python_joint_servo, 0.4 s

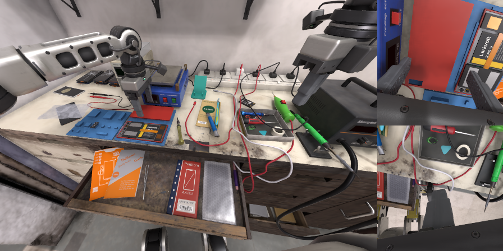R joints 139 70 -110 118 -64 105 39, 330 -300 271, 0 0 -100, 17 -98 0, 0. L joints 95 20 -90 70 -86 94 -55, 533 98 146, -1 0 -100, -96 27 1, 87. Torso joints 228. Base. Head -8 45. Camera 121 -11 431, 70 -10 -71, -14 -99 0
right.servo_j([2.423, 1.218, -1.926, 2.058, -1.109, 1.837, 0.676])
right.gripper.move(0.000)
left.servo_j([1.664, 0.353, -1.569, 1.228, -1.498, 1.638, -0.968])
left.gripper.move(0.087)
torso.move(0.228)
base.move(0.000, 0.000, 0.000)
head.move(-0.139, 0.785)

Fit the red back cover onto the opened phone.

left.servo_j([1.643, 0.350, -1.576, 1.266, -1.546, 1.565, -0.934])
